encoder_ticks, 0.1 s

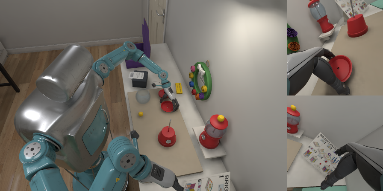R joints 97 40 -49 107 67 -111 53, 499 -210 414, 0 0 -100, 100 0 0, 96, tips 15 -12 123, 21 106 124, 4 106 125. L joints 45 80 -68 88 125 -33 -44, 432 423 35, -7 -23 -97, -90 43 -4, 96, tips 15 13 122, 22 -106 122, 4 -107 122. Torso joints 330. Base. Camera 499 -402 1051, -19 64 -75, 96 29 0
3148,2507,1488,3266,2810,787,2646,96,15,-12,123,21,106,124,4,106,125,2554,2960,1278,3050,3475,1672,1546,96,15,13,122,22,-106,122,4,-107,122,330,0,0,2048

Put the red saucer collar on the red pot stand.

3148,2507,1487,3266,2810,788,2646,96,15,-12,123,21,106,124,4,106,125,2554,2960,1278,3050,3475,1672,1546,96,16,11,122,22,-99,124,4,-99,123,330,0,0,2048
